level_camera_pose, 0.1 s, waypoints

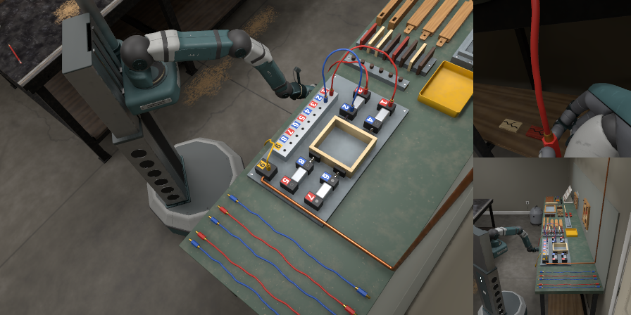R 158 1470 1124, 38 65 66, 83 8 -56, 3, tips 18 33 107, 19 58 108, 7 44 66. Base. Camera 2100, -14 87 48, 99 16 0
R539867531538565566583508444003t500500500i500500500m500500500 B500500500

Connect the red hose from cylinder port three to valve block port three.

R537859533539565565582508444001t502520487i505479486m500501498
